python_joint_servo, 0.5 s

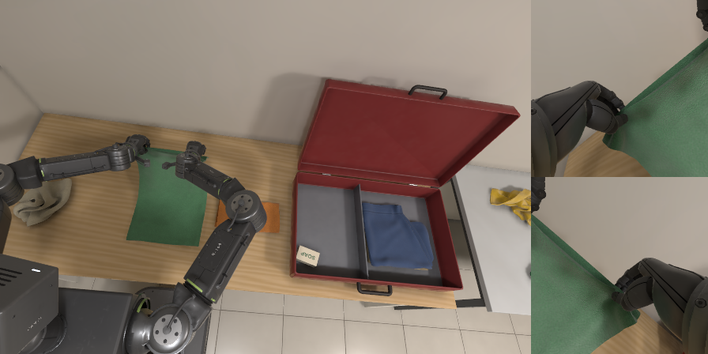R joints 93 31 -114 88 38 -49 86, 658 -120 1001, 21 0 -98, 98 3 21, 3, tips 13 36 102, 16 52 105, 4 51 105, -11 45 102, -23 47 92. L joints 84 24 -102 84 36 -58 82, 656 66 1000, 21 0 -98, -98 0 -21, 3, tips 14 -37 102, 19 -52 105, 3 -52 105, -11 -47 102, -24 -48 92. Torso joints 805. Base. Camera 105 -328 1965, 45 -7 -89, 7 -99 12
right.servo_j([1.616, 0.534, -1.990, 1.533, 0.670, -0.856, 1.493])
right.gripper.move(0.003)
right.move_thumb(0.013, 0.036, 0.102)
right.move_index(0.016, 0.052, 0.105)
right.move_middle(0.004, 0.051, 0.105)
right.move_ring(-0.011, 0.045, 0.102)
right.move_little(-0.023, 0.047, 0.092)
left.servo_j([1.473, 0.426, -1.779, 1.471, 0.622, -1.019, 1.431])
left.gripper.move(0.003)
left.move_thumb(0.014, -0.037, 0.102)
left.move_index(0.019, -0.052, 0.105)
left.move_middle(0.003, -0.052, 0.105)
left.move_ring(-0.011, -0.047, 0.102)
left.move_little(-0.024, -0.048, 0.092)
torso.move(0.805)
base.move(0.000, 0.000, 0.000)

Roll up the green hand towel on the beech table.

right.servo_j([1.725, 0.552, -1.938, 1.607, 0.645, -0.930, 1.505])
right.gripper.move(0.000)
right.move_thumb(0.017, 0.060, 0.089)
right.move_index(0.017, 0.032, 0.097)
right.move_middle(0.004, 0.043, 0.102)
right.move_ring(-0.011, 0.046, 0.102)
right.move_little(-0.023, 0.048, 0.092)
left.servo_j([1.601, 0.490, -1.756, 1.568, 0.615, -1.052, 1.425])
left.gripper.move(0.000)
left.move_thumb(0.017, -0.060, 0.089)
left.move_index(0.017, -0.034, 0.098)
left.move_middle(0.004, -0.043, 0.102)
torso.move(0.804)
